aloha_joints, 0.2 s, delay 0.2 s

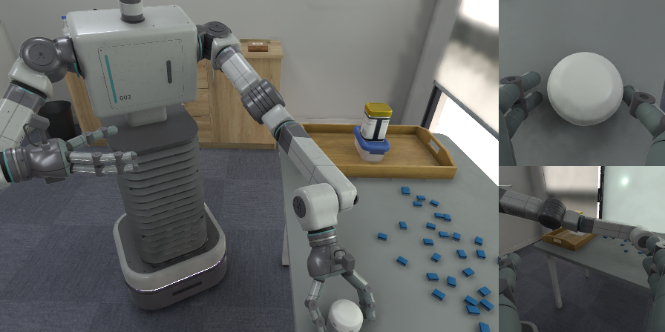R joints 46 38 -7 107 125 -80 41, 575 -149 1068, -7 99 -7, 100 8 2, 126, tips 0 -75 146, 12 74 147, -12 74 147. L joints 82 4 -37 16 -140 36 -96, 941 158 778, 70 -11 -70, -15 -99 0, 82, tips 0 50 146, 12 -50 147, -12 -49 147. Torso joints 167. Camera 1168 -178 1383, -73 39 -56, 47 89 1
[1.434, 0.074, -0.650, 0.276, -2.439, 0.630, -1.669, 0.65, 0.000, 0.050, 0.146, 0.012, -0.050, 0.147, -0.012, -0.049, 0.147, 0.797, 0.658, -0.114, 1.872, 2.186, -1.402, 0.711, 1.00, 0.000, -0.075, 0.146, 0.012, 0.074, 0.147, -0.012, 0.074, 0.147, 0.167]

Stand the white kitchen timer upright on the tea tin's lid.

[1.434, 0.074, -0.651, 0.276, -2.440, 0.630, -1.667, 0.45, 0.000, 0.040, 0.146, 0.012, -0.031, 0.147, -0.012, -0.030, 0.147, 0.796, 0.658, -0.113, 1.872, 2.186, -1.403, 0.711, 1.00, 0.000, -0.075, 0.146, 0.012, 0.074, 0.147, -0.012, 0.074, 0.147, 0.167]
